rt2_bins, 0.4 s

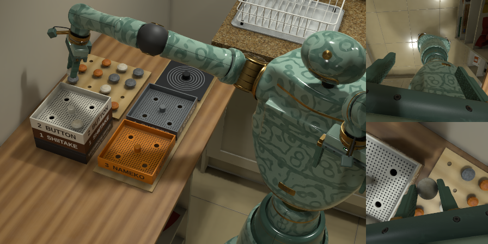R 301 -780 174, 22 -14 -96, -51 -86 1, 37. L 308 162 377, 0 0 -100, 0 -100 0, 110. Base. Camera 1183 330 1327, -57 -41 -71, -62 78 5

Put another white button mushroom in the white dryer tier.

0 166 145 140 129 127 115 174 128 128 128 128 128 128 0 128 128 128
